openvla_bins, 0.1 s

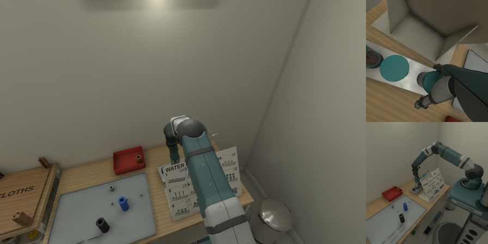R -52 205 1040, -6 25 97, 8 97 -25, 96, tips 15 20 128, 26 141 100, 4 142 113. Base. Camera 940, 0 -78 -62

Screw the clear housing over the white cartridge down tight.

128 128 128 128 128 128 255 127 131 128 128 126 130 128 127 129 128 128 128
